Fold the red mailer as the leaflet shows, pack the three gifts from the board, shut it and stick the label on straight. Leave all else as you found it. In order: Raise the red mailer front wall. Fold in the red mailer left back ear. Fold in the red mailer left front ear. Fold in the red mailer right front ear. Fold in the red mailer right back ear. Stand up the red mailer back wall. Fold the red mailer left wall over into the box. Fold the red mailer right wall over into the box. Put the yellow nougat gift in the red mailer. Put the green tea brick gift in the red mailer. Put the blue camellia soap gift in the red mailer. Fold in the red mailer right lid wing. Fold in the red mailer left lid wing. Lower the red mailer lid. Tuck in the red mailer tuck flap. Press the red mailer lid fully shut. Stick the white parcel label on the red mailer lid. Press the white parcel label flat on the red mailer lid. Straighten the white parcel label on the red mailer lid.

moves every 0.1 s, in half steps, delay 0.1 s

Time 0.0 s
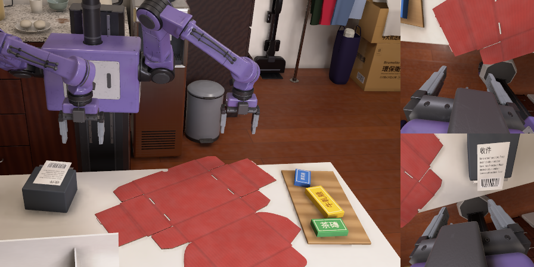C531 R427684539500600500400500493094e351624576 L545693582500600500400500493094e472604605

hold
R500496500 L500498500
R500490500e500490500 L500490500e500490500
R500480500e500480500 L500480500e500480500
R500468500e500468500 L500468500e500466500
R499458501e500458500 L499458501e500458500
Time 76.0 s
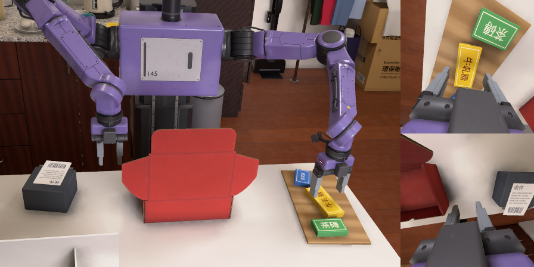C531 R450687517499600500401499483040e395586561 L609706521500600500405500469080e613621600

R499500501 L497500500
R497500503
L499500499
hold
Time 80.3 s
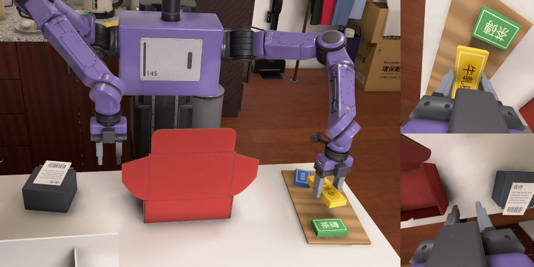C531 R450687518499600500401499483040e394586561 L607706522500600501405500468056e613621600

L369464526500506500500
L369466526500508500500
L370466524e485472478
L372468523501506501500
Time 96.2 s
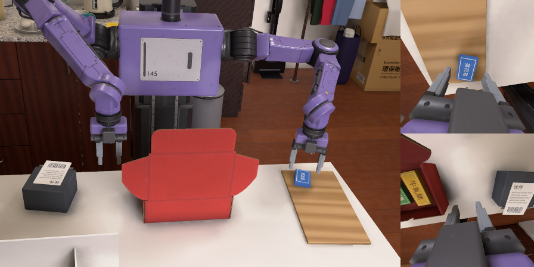C531 R449687518499600500401499483040e394586561 L598706551500600501403500523074e618638632

hold
hold
L500500500
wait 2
L501532501
L501562504
L501570504
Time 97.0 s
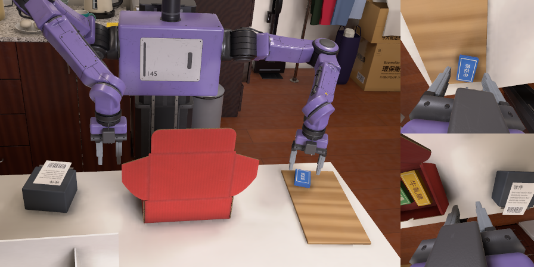C531 R449687518499600500401499483040e394586561 L598709551500600501403500522074e618638631

L500550503
L500524500
L499508501
hold
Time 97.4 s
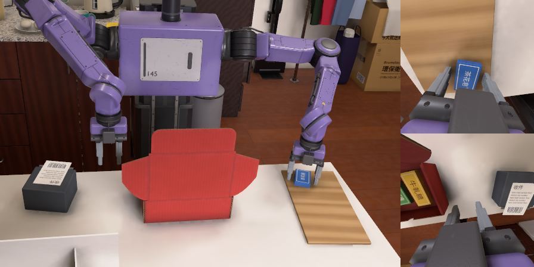C531 R450687518499600500401499483040e394586561 L598717552500600501403500523074e618637629

L500500503500500500496
L500500500
L500500500500500500496
hold
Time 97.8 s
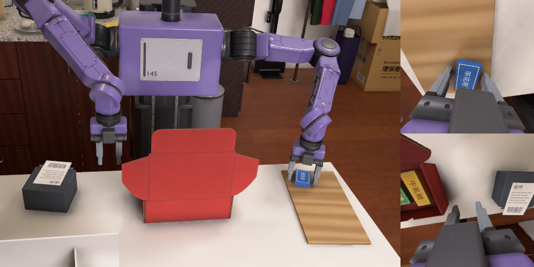C531 R450687518499600500401499483040e394586561 L598717552500600501403500523066e618637629

hold
L500498500500500500496
hold
L500500500500500500496
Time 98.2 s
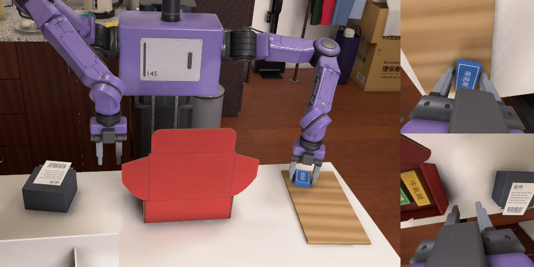C531 R449687518499600500401499483040e394586561 L598717552500600501403500523062e618637629

hold
L500500500500500500496
hold
L500500500500500500496
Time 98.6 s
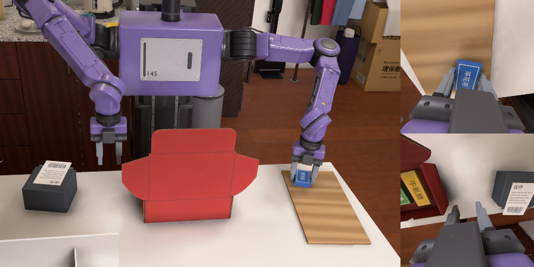C531 R449687518499600500401499483040e394586561 L598717552500600501403500523054e618637629

hold
L499500501500500500496
hold
L500500500500500500496
hold
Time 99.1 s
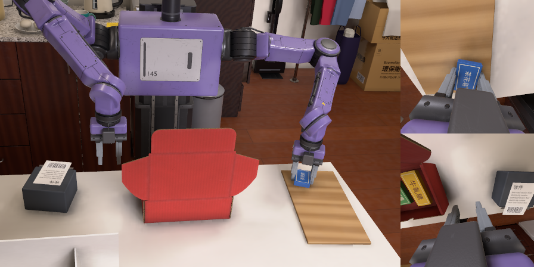C531 R449687518499600500401499483040e394586561 L598717552500600501403500522049e618637629

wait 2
L500476500
L500436500
L500420500
L500440500
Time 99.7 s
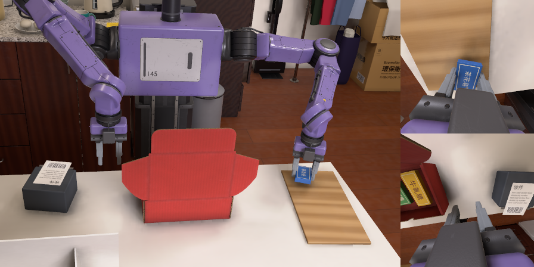C531 R450687518499600500401499483040e394586561 L599711552500600501403500522049e618638630

hold
hold
hold
hold
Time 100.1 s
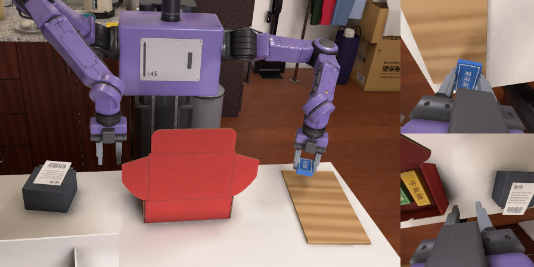C531 R449687518499600500401499483040e394586561 L599706552500600501403500523049e618638632

L458486481500494500500
L418474461500488500500
L388464443500486500500
L382464440500484500500
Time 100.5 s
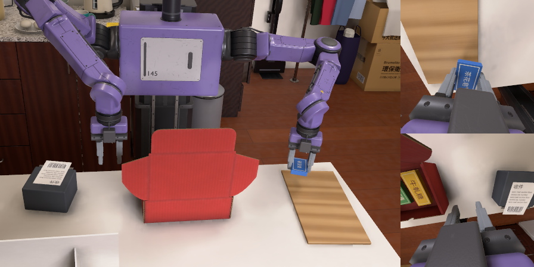C531 R450686518499600500401499483040e394586561 L591704548500600501402500518049e618635627

L381462441499484501500e481438385
L381462444499484501500
L379466446499486501500
R500500500501502499503 L376472448499486501500
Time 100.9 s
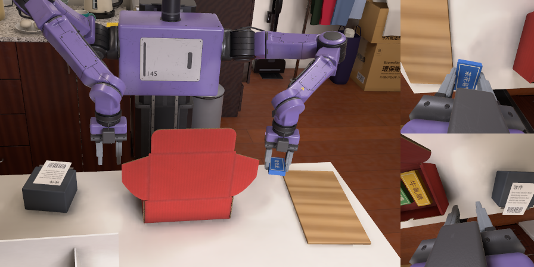C531 R450687518499600500401499483040e394586561 L570697537500600501400500509049e616623607

R497498494509512492500 L370482454499486501500e439454390
R496496490516522488500 L367490459499486501500e432464394
R495496486522530482500 L367498465499488501500e426474399
R495496486525532483504 L367498465499488501500e416474403
